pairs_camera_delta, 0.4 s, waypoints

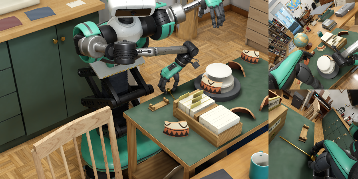R 167 2 2123, 2 82 57, -94 20 -26, 26, tips 15 27 124, 24 68 125, 6 67 125, -10 40 66, -21 39 59. L 336 -315 2033, 2 82 57, -46 -50 73, 96, tips 15 12 123, 21 -106 124, 4 -106 125, -13 -107 122, -28 -104 102. Base. Camera 1235, -2 -82 -57

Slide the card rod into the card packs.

R: position x=-1 y=+2 z=+2 rotation rx=-0.1 ry=+0.0 rz=+0.0 grip=+1 thumb thumb_x=+0 thumb_y=-1 thumb_z=+0 index index_x=+0 index_y=+1 index_z=+0 middle middle_x=+0 middle_y=+0 middle_z=+0 ring ring_x=+0 ring_y=+0 ring_z=+0 little little_x=+0 little_y=+0 little_z=+0 | L: position x=+0 y=+0 z=+0 | base forward=+0 left=+0 turn_left=+0.0
